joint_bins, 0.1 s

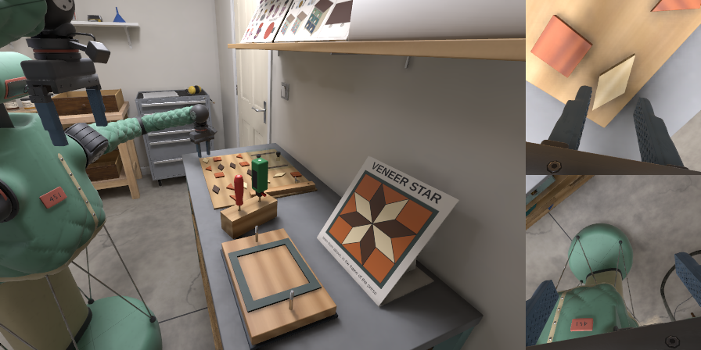R joints 136 55 -86 126 -43 106 -101, 429 -203 411, 0 0 -100, 0 -100 0, 110. L joints 137 103 -124 132 91 -105 -13, 454 549 52, 0 0 -100, -71 -70 0, 41. Torso joints 524. Camera 783 -667 553, -2 89 -45, 100 2 0

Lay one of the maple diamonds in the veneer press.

128 128 128 128 128 128 128 255 127 128 127 128 127 129 128 95 128
